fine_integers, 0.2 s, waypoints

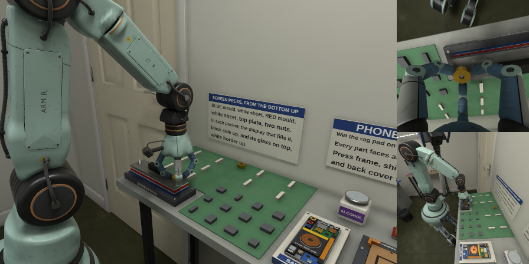R 265 121 42, 1 0 -100, 13 99 0, 34, tips 0 -25 132, 22 12 133, -22 13 133. Base. Camera 147 -530 422, 25 91 -33, 96 -27 0
26535,12080,4208,1966,31293,57,3422,0,-2490,13218,2171,1247,13272,-2201,1266,13320,0,0,0

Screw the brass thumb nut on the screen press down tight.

26509,12042,4240,-12758,28708,1,3353,0,-2465,13205,2111,1299,13348,-2174,1257,13307,23,-34,0
